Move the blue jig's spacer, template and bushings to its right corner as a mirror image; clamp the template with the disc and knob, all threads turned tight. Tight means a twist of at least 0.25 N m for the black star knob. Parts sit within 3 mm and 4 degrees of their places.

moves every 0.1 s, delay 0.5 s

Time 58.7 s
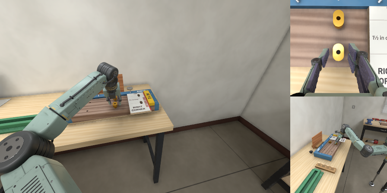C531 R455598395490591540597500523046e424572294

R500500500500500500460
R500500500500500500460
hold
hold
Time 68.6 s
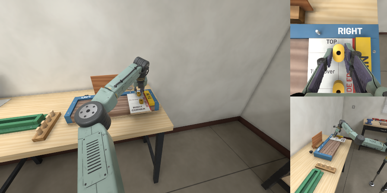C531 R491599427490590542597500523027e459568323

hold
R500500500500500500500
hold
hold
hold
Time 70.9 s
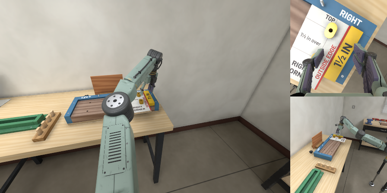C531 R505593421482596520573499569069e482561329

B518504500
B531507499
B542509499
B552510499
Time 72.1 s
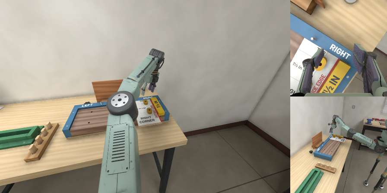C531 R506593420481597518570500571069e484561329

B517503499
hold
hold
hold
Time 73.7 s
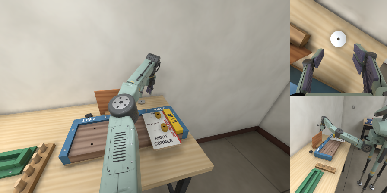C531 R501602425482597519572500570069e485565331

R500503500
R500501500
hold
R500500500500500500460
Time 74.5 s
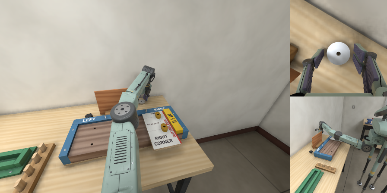C531 R495618430481596520573500568069e484574332

R500500500500500500490
R500500500500500500490
R500500500500500500490
hold
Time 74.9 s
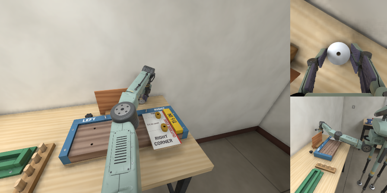C531 R495618430481596520573500568055e484574332

hold
hold
hold
R500493500
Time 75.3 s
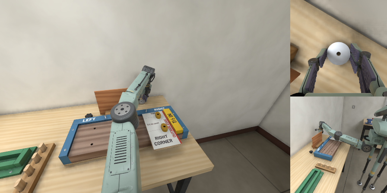C531 R495618430481596520573500568054e484574332

R502485499
R508472492500501500500
R514463485500502500500e490480495
R516460477499502500500
R518462470499502500500
R517469462500502499500
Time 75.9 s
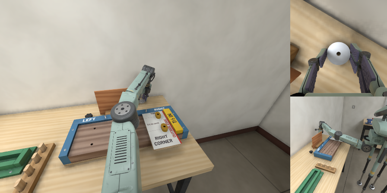C531 R495616430482596520573500568054e484574332

R513477455499502499500
R509485450499502500500e461489484
R504492448499502500500e460485480
R499498446499502500500e459484476
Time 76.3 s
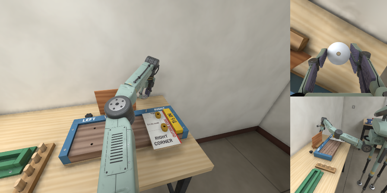C531 R501601423482596520575500566054e481566330

R495503447498502499500e461486474
R494506456e470492479
R494505466498501500500e478499485
R497503481e488501492
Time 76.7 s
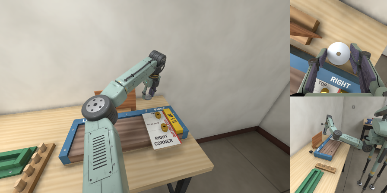C531 R507593404482596522577499564054e466562325

hold
hold
hold
R499503501
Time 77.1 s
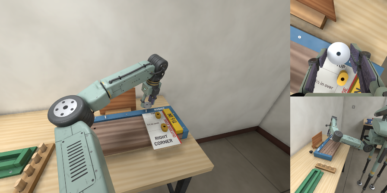C531 R505593384483596522579500562054e450557314

R499507501
R499508501
R499508500
R500512500500500499500
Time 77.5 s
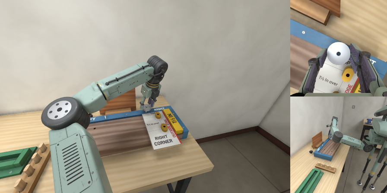C531 R505594381483596521579500561054e447557312

R500515500
R500510500
hold
hold
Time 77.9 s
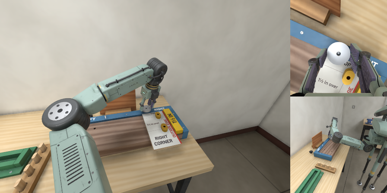C531 R504597381483596521579500561054e446558313

R500501500500500500514
hold
hold
hold
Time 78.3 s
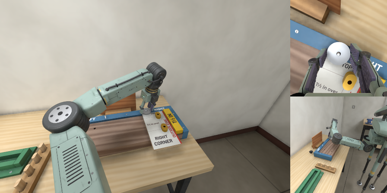C531 R504601381484596521579500561054e445561313

hold
hold
hold
hold
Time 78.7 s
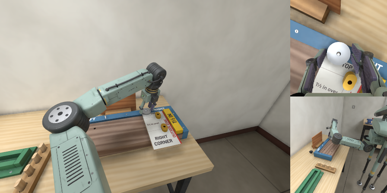C531 R504602381484596521579500561065e445561313

R500490500
R497480499500500500486e502488497
R483476496499499499500e493488490
R467478493497498497500e482494483
R456484491496498496500e476496478
R451492489496498496500e474490471
R450497489496498497500e474492470
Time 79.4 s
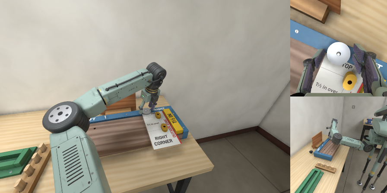C531 R504600381484596521579500561068e445561313

R449500489495498497500e476501473
R449501489495498496500e478506476
R448501489496498497500e480508477
R450500489496498497500e484499476
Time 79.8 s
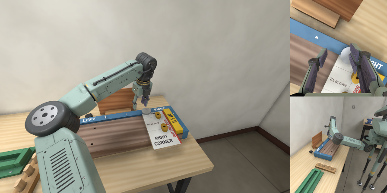C531 R492591378487598517578499563054e439557306

R448500489495498497500e487492474
R448500490496498497500e489495478
R449501491496498497500e490503484
R449503497496498498500e494505492
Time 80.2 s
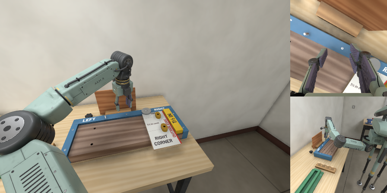C531 R471590373492599511576499565054e429556294

R450504504497498498500e499503502
R452506514498499499500
R455509522
R461515528
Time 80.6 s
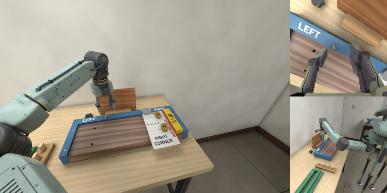C531 R449590369497600505574499567054e423556284

R467520529
R481524525
R495525517e506509513
R501516509
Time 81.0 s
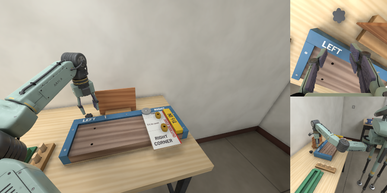C531 R427592370501600500572499569054e422558284

hold
hold
hold
hold
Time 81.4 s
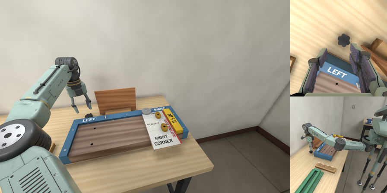C531 R413600381501600500572499569054e427563295

R503512504500497500500
R506524507500495500500
R505528506500496500500
R502523502
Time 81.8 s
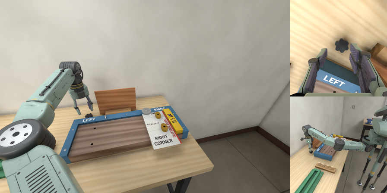C531 R414604383500600500572500569054e428564296

R500515500
R500509500
hold
hold
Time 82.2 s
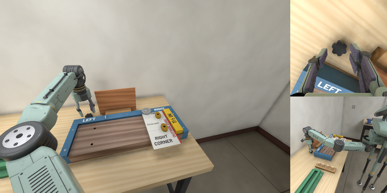C531 R415611385500600500569500572054e427567297

R500499500500500500460
R500500500500500500460
R500500500500500500460
R500500500500500500460
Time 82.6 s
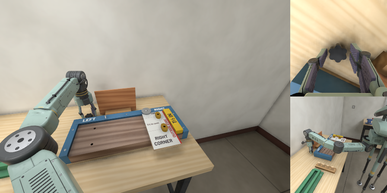C531 R415616385500600500569500573054e426571296

R500500500500500500460
R500500500500500500490
R500500500500500500490
R500500500500500500490
hold
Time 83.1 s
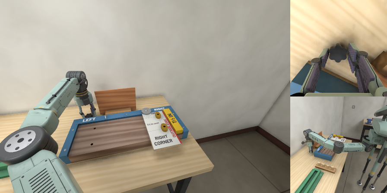C531 R415616385500600500569500573046e426571296

hold
R499493500
R498484499e503488501
R497468497
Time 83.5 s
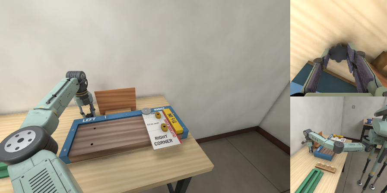C531 R415616385500600500569500573039e426571296

R497456493
R503452488500497500500
R512457482499493500500e498477487
R526471474499488500500e489483475
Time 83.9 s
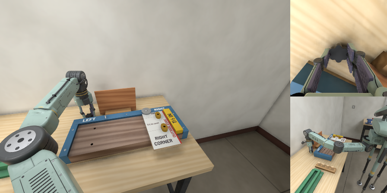C531 R415615385500600500569500573038e426570296

R538485468499485499500e484490469
R547494470500482499500
R551496478499480499500
R556497491499480499500e502494499
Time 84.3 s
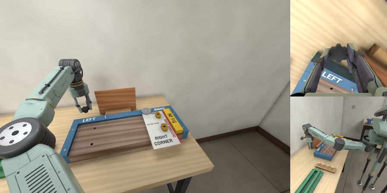C531 R415599382500600501567499574038e428562295

R556499502499481499500e510490511
R558500508500482499500e514491519
R557500511500482499500e517493522
R555500512500482499500e520493524
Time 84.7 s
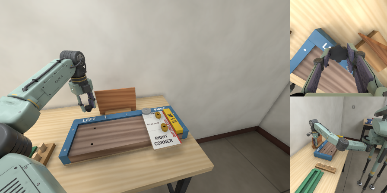C531 R429590370499600501551499586038e423556284

R557500512500482499500e522493525
R556500512500483500500e524492525
R555500512500483500500e526492524
R557503513501482500500e529494526
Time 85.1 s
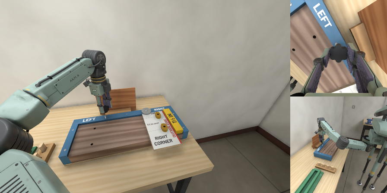C531 R453589369500600500524500597038e426553287

R553505513501482500500e529496524
R546505511501485499500e526498521
R535505508500485499500e521499515
R519504505500471499500e513495507
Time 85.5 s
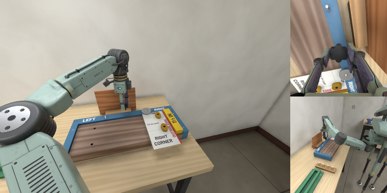C531 R477589375500600500498500600038e435549298

R507501502500454500500e504501503
R500499500501445500500
R499500500500444500500
R499500500500445500500e499502500
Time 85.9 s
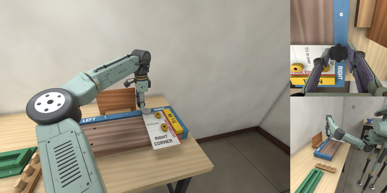C531 R499591380500600500474500596038e447547308

R500500500500444500500
R500500500500445500500e499501500
R500499500500444500500
R500500500500444500500
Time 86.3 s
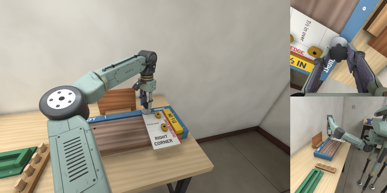C531 R505592381500600500424500565038e451547311

R500501500500445500500e499503500
R499500500500444500500
R500500500500443500500e499504501
R500499500500444500500
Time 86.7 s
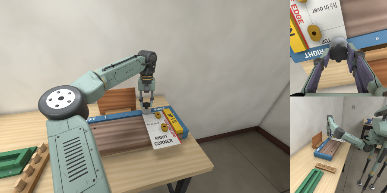C531 R504592381500600500400500491038e451547311

R500500500500445500500
R500500500500445500500
R500500500500447500500
R500500500500466500500
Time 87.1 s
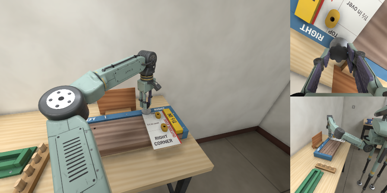C531 R504592381500600500439500421038e451547310

hold
hold
hold
R500503499501500500500
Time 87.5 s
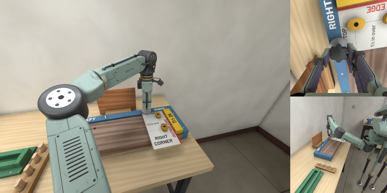C531 R504592381500600500516500401038e451545310

R499507498
R499508499
R500506500
R500505500
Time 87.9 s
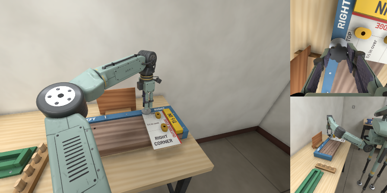C531 R504592381500600500545500411038e451544310

R500504500
hold
R500501499
hold
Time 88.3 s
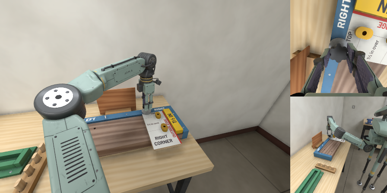C531 R504594381500600501545500411038e450545309

hold
R500501499500522500500e500501501
R500501499500545500500
R500501499500556501500
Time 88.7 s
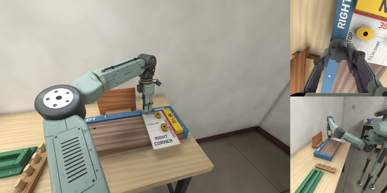C531 R504595381500600501545500411038e450546309

R500501499500555501500e498512505
R500501499500556501500
R500501499500556501500e499511505
R500501499500556501500
R500501499500556501500e500509504
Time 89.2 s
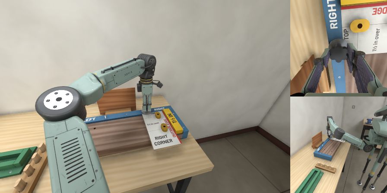C531 R504595381501600501506501400038e449547310

R500501499500555501500
R500501499500556501500e500509504
R500501499500556501500
R500501499500557501500e500507503
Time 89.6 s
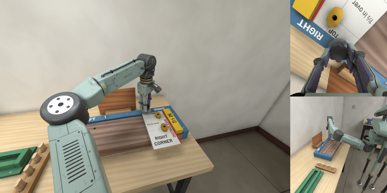C531 R504595381501600500431501428038e448553312

R500501499500555501500e500503501
R500501499500556501500e500495498
R500501499500556501500e500496498
R500501499501557501500
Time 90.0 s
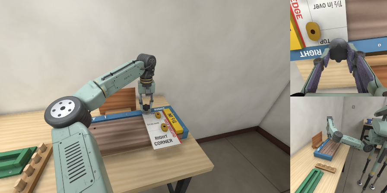C531 R504596381501600500400501500038e448557313

R500501499501556501500e499504501
R500501499501555500500e498495497
R500501499501555500500e499496498
R500501499501556500500
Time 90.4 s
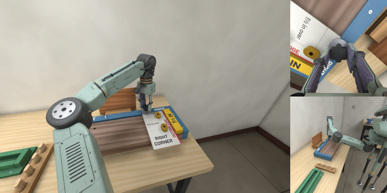C531 R504596381501600500431501572038e448558314

R500501499501556500500e499504501
R500501499501555500500e498494497
R500501499501557500500e498496498
R500501499500557500500
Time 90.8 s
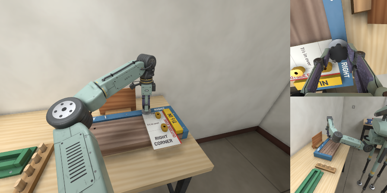C531 R504596381500600500505500600038e448558314

R500501499500555500500e499504501
R500501499500556500500e499495497
R500501499500556500500e499496498
R500501499500552500500
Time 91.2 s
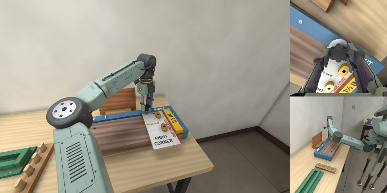C531 R504596381500600500576500565038e448558314

R500501499500533500500
R500501499500512500500
hold
hold
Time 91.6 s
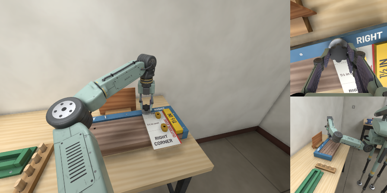C531 R504596381500600500599500489038e448558314

R500501499500499500513
R500501499500497500500
R500501499500490500500e500497499
R500500500500480500500
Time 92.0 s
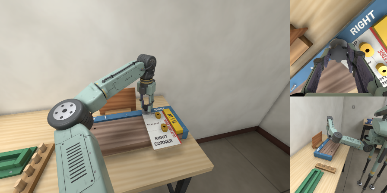C531 R504596381500600500587500451038e448560314

R500500500500464500500e500492497
R500500500500451500500
R500499500500445500500e501488496
R500500500500444500500
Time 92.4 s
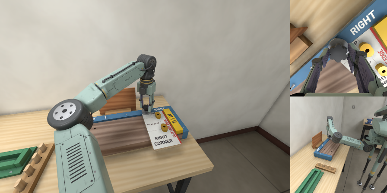C531 R504596381500600500589500454047e448560314

R500499500500443500500e501489496
R500500500500444499500
R500500501501444500500e501488495
R500501500500444500500
